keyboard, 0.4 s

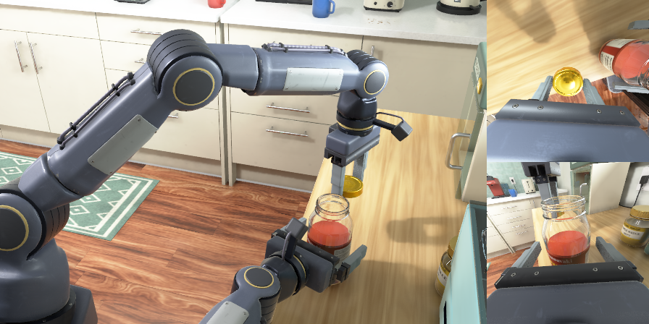R 146 588 678, 61 18 77, 78 0 -62, 110. L 195 552 796, 0 100 0, -70 0 -72, 60. Camera 665, -1 53 85, 100 1 0

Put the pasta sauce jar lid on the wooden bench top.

R> a39 r11 s50 L> d1 f72 w4 x15
